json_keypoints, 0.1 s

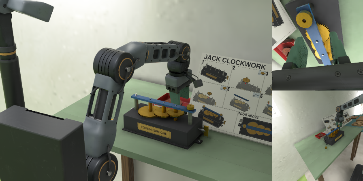R 522 -77 178, 9 -2 -100, -97 20 -9, 44. Base. Camera -885 -710 893, 79 46 -41, 49 -87 -3
{"arm": {"points": [510.9, -74.4, 297.2, 552.9, -83.3, 180.7, 490.5, -70.2, 174.8]}, "base": [0.0, 0.0, 0.000]}

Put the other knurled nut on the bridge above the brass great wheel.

{"arm": {"points": [470.4, -27.0, 297.2, 528.3, -25.9, 187.3, 466.3, -33.6, 173.2]}}
